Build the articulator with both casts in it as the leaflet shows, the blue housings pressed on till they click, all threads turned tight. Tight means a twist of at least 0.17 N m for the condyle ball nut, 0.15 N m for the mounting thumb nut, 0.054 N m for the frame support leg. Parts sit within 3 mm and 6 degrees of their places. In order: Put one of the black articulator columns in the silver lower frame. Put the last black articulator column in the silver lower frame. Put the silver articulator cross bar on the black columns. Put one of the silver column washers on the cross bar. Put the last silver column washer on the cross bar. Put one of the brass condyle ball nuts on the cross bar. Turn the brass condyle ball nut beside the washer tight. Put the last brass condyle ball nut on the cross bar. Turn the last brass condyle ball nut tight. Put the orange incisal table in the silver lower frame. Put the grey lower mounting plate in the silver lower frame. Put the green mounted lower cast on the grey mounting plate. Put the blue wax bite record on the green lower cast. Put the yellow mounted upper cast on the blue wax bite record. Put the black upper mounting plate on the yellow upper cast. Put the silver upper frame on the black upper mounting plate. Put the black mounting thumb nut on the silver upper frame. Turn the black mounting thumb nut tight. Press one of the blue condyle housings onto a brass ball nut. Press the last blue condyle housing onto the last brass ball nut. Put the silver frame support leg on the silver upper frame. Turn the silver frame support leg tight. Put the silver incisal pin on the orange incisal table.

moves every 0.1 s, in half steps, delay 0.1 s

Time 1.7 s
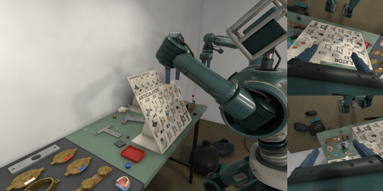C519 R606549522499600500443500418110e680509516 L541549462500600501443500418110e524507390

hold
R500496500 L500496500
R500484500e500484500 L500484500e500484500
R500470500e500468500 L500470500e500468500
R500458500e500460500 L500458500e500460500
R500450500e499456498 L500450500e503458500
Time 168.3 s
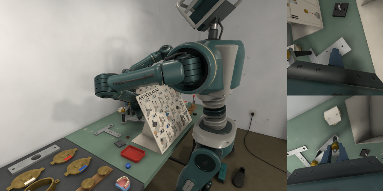C519 R474603513500600499573501568023e540516527 L494619494512584553545543422000e464539402

hold
hold
R498502504502498499510
R498502504502498499507
R498502501
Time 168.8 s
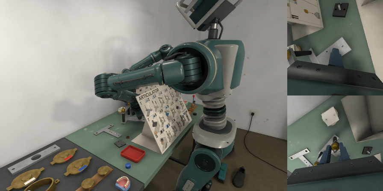C519 R474603513500600500576500565030e539515527 L494619494512584553545543422000e464539402

hold
R498500501500492500500
R500500503500456500500
R500502503500418500500
R500502500499400498500
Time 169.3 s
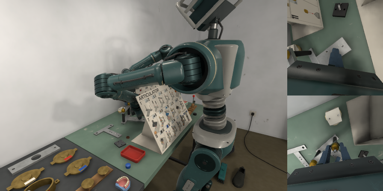C519 R474603513500600500559500581030e539516527 L494619494512584553545543422000e464539402

R500502500499398498500
R498502501497398500500
R498502501499398498500
R498502501499398498500
R498502501499398498500e500502500
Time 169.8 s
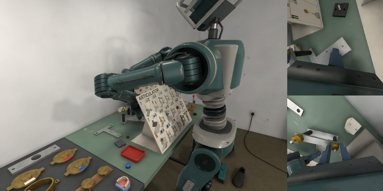C519 R474603513500600500465500594030e541519529 L494619494512584553545543422000e464539402

R500502503499398498500
R498502501497398500500
R498502501497398500500
R498502501499398498500
R498502501499396498500
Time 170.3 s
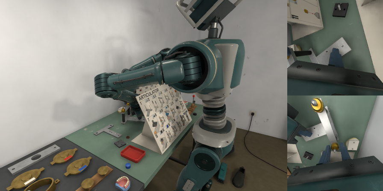C519 R474603513500600500401500514030e541521530 L494619494512584553545543422000e464539403

R498500501499396498500
R500500503500398500500
R500502500497398500500
R498504501499398498500
R498502501499398498500
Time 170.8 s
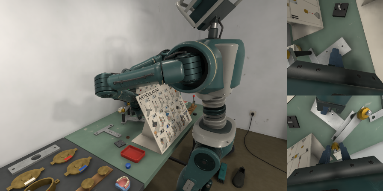C519 R474603513500600500427500432030e542523531 L494619494512584553545543422000e464539403

R498500501499398498500
R500502503499406498500
R498502501500442500500
R498502501500480500500
hold
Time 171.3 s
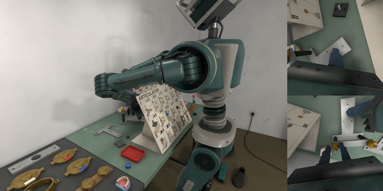C519 R474603513500600500492500400030e542525531 L494619494512584553545543422000e464539403

R498502501500500500470
hold
hold
hold
R500502503500508500500e500492500
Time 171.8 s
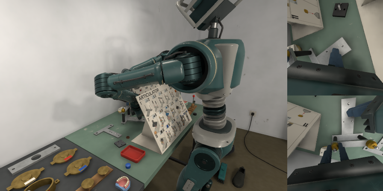C519 R474603513500600500493500400023e542525531 L494619494512584554545543422000e464539403

R500502503500544500500
R498502501500582500500
R498502501500600500500
R498502501501602502500
R498502501501602502500
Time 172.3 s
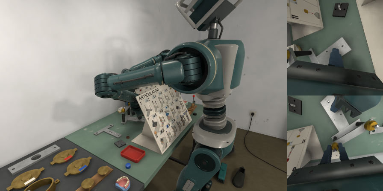C519 R474603513500600500436500423023e542524530 L494619494512584553545543422000e464539402

R498502501501602502500
R498502501501604502500e496488495 Le502508503
R498502501500602500500
R498502501500602500500
R498502501503604500500
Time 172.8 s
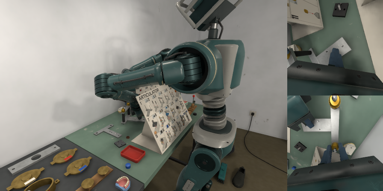C519 R474603513500600500400500510023e541522530 L494619494512584553545543422000e464539402

R498502501503604500500
R498502501501602502500
R498502501501602502500
R497502502501602502500e495488494
R497502502501602502500
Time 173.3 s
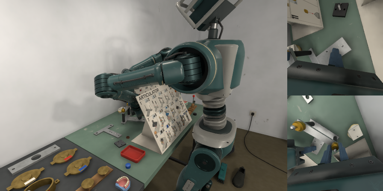C519 R474603513500600499454501589023e541520529 L494619494512584553545543422000e464539402

R497502502503602500500
R497502502503602500500
R497502502504602502500
R497502502504602502500
R497502502503596500500e494486489
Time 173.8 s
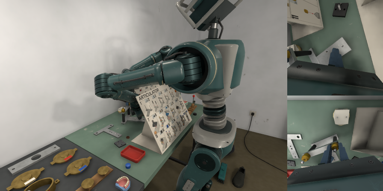C519 R474603513500600499548501588023e540517528 L494619494512584554545543422000e464539402

R497502502502558499500
hold
hold
hold
R498502504503500500510
R498502504502500499507
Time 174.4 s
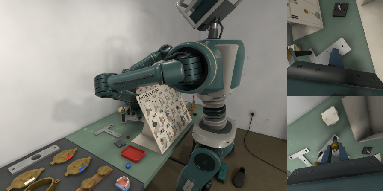C519 R474603513500600499576501565023e540516527 L494619494512584553545543422000e464539402

hold
hold
R498502501500476500500
R498502501500434500500
R498502501500406500500
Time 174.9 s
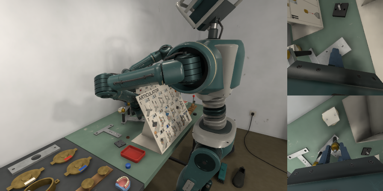C519 R474603513500600500566500575030e540516527 L494619494512584553545543422000e464539402

R500502500499398498500
R501502502499400498500
R500500503497398500500
R498500501497398500500
R498502501499398498500
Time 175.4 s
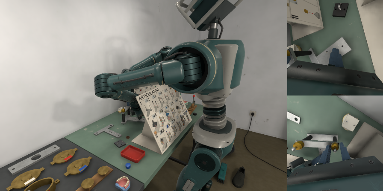C519 R474603513500600500484500599030e541519529 L494619494512584553545543422000e464539402

R498502501499398498500
R498502501499398498500e499504498
R498502501499398498500
R498502501498398501500
R500502503497398500500
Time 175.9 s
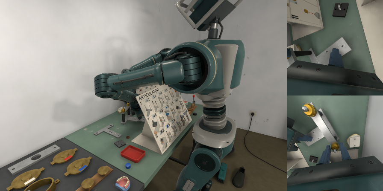C519 R474603513500600500409500542030e541521529 L494619494512584553545543422000e464539402

R498502501499398498500
R498502501500398500500
R498502501499398498500
R498502501499398498500
R497502500499398498500
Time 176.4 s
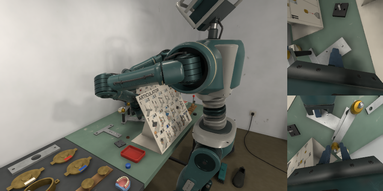C519 R474603513500600500420500439030e542524531 L494619494512584553545543422000e464539402

R498500501499398498500e499498498
R498500501499398498500
R498500501500422500500
R501502502500464500500
hold
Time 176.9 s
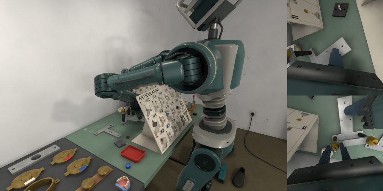C519 R474603513500600500489500401030e542524531 L494619494513584553545543422000e464539402

R498502501
R498502501500500500470
hold
hold
hold
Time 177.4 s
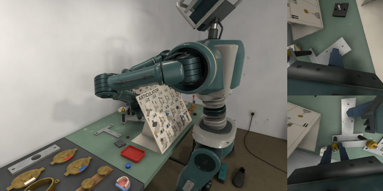C519 R474603513500600500493500400023e542524531 L494619494513584553545543422000e464539402

R498502501500524500500
R498502501500566500500
R498502501500592500500
R498502501500600500500
R498502501501604502500
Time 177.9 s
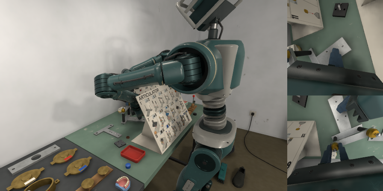C519 R474603513500600500453500412023e542524531 L494619494512584553545543422000e464539402

R498502501501602502500
R498502501501602502500e496488495 Le502506503
R498502501501604502500
R498502501501602502500
R498502501501602502500
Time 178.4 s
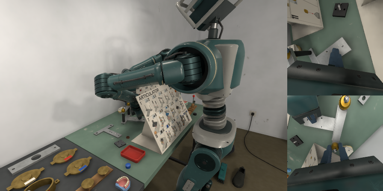C519 R474603513500600500400500501023e541522530 L494619494512584554545543422000e464539402

R498502501501602502500
R498502501501602502500
R498502501501604502500
R498502501501602502500e495486494
R497502502503602500500
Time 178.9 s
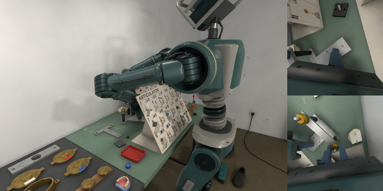C519 R474603513500600500437500578023e541521530 L494619494512584553545543422000e464539402

R497502502503602500500
R497502502503604500500
R497502502503604500500
R497502502503602500500
R497502502504602502500
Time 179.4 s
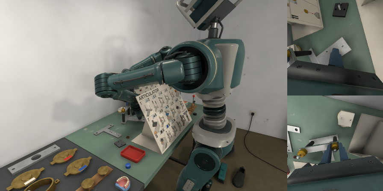C519 R474603513501600499539501592023e540518528 L494619494512584553545543422000e464539403

R497502502504578502500
R498502504503536500500
R498502504502510499500
hold
hold
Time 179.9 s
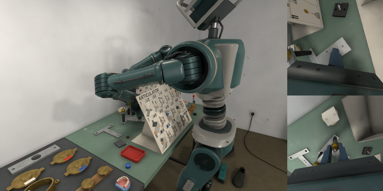C519 R474603513500600500576500565023e540516527 L494619494512584554545543422000e464539403

R497502502502500499510
R498502504502500499507
hold
R500502500500498500500
R500502500500476500500e498496497
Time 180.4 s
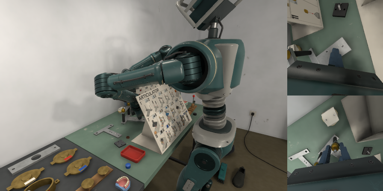C519 R474603513500600500576500565030e540516527 L494619494513584554545543422000e464539403

R498500501499434498500
R498502501499406498500
R500502503499400498500
R498502501499398498500
R498502501497398500500
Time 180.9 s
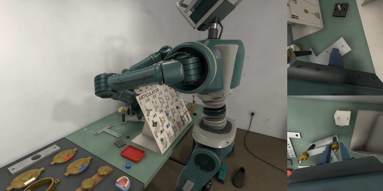C519 R474603513500600500524500597030e540518528 L494619494512584553545543422000e464539402

R500502500497398500500
R498502501500398500500
R498500501500398500500
R498502501499398498500
R500502503499398498500e498506501
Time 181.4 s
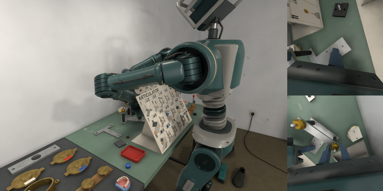C519 R474603513500600500432499574030e541521529 L494619494513584553545543422000e464539402

R498502501499398498500
R498500501499398498500
R498502501499398498500
R500502503499398498500
R500502500499398498500
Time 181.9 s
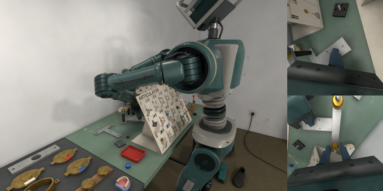C519 R474603513500600500401500484030e541523530 L494619494512584553545543422000e464539402

R500502500499422498470
R498502501497464500500
R498502501500512500500
R498502501500560500500e498490497
R498502501500588500500
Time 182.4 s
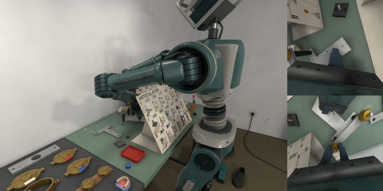C519 R474603513500600500420500440023e542524530 L494619494512584553545543422000e464539402

R498502501503596500500
R498502501503596500500
R498502501501596502500
R498502501501598502500
R498502501501598502500
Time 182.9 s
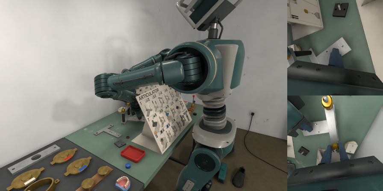C519 R474603513500600500405500533023e541522530 L494619494512584553545543422000e464539402

R498502501501596502500
R498502501501596502500e495488494
R498502501503596500500
R498502501503596500500
R498502501501598502500
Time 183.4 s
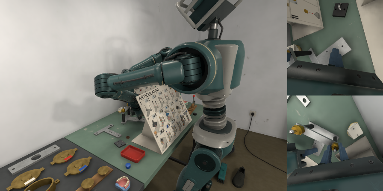C519 R474603513500600500469500595023e540519529 L494619494512584553545543422000e464539402

R500502503501598502500
R500502503502586499500
R498502501502562499500
R497500502500536500500
R498500501500516500500
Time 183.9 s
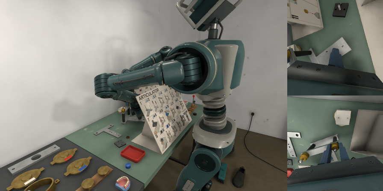C519 R474604513500600500540500592024e540518528 L494619494513584554545543422000e464539402

R498502501500506500500
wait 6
R497504502
hold
hold
R497504502500500500510
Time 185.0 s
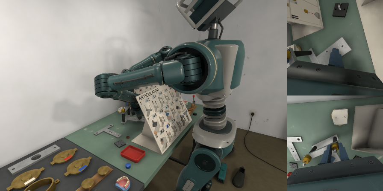C519 R474604513500600500544500590023e540518528 L494619494512584553545543422000e464539402

R497504502500500500509
hold
hold
hold
hold
R500480500 L500494500
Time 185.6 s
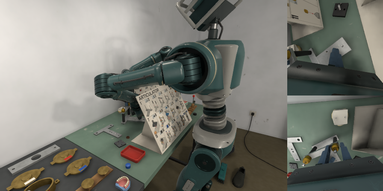C519 R473604513500600500544500590032e540518528 L494619494512584553545543422000e464539402

R501458502500500500509 L499472498497500500540
R504442505 L494440489497498500540e490454487
R512434508500502500500 L488422472494496502540
R535436528500504500500e536442533 L479418448487494503540
R561442551500508500500e560440552 L470420427481492502540
